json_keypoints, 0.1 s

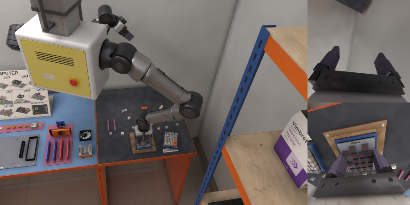R 114 -321 40, 0 0 -100, -41 91 0, 71. L 456 -118 517, 42 -53 -74, 78 62 -1, 94. Base. Camera -838 -524 1298, 71 12 -70, 23 -97 7
{"right": {"points": [114.3, -321.3, 160.2, 132.6, -362.7, 40.2, 95.8, -279.8, 40.2]}, "left": {"points": [406.0, -53.9, 605.2, 500.5, -82.3, 516.3, 411.3, -153.3, 517.2]}, "base": [0.0, 0.0, 0.000]}

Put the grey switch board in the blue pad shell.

{"right": {"points": [114.2, -321.4, 152.2, 130.6, -358.2, 32.2, 97.7, -284.3, 32.3]}, "left": {"points": [406.0, -53.9, 605.3, 500.5, -82.2, 516.3, 411.4, -153.3, 517.3]}, "base": [0.0, 0.2, 0.000]}
